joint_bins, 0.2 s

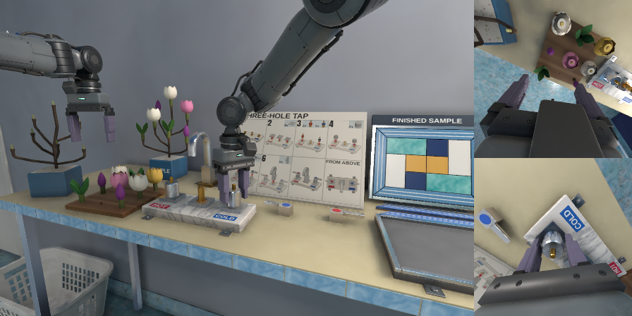R joints 2 31 -34 85 -53 -56 45, 320 -238 61, 0 0 -100, -65 76 0, 47. L joints -6 1 -11 103 -2 -97 13, 390 172 196, 0 0 -100, 0 -100 0, 94. Torso joints 708. Base. Camera -267 -299 275, 98 9 -20, 9 -100 0

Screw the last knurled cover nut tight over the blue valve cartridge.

144 140 99 128 128 142 68 129 128 128 128 128 128 128 128 255 128 128 128 128
